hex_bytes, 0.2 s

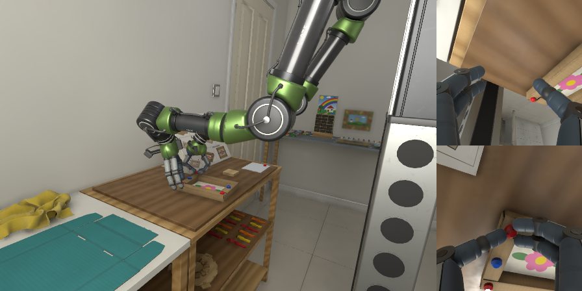R -74 369 1064, 6 100 0, 100 -6 -1, 7, tips 0 -12 128, 12 13 131, -12 12 131. L -113 301 788, 31 95 -1, 4 0 100, 66, tips 0 42 146, 12 -41 147, -12 -41 147. Base. Camera 1195, 1 22 98, 100 -6 0

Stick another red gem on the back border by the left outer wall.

802803811800800800F898007EC80980082C81480082C81480080080080080080079E800800800800800800800800800800800800
